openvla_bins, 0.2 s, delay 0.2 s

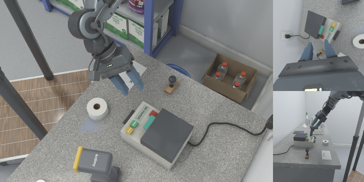R -12 -11 835, 50 67 54, -85 27 45, 40. Camera 948, -1 -49 -87

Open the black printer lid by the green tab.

138 149 145 142 159 144 109
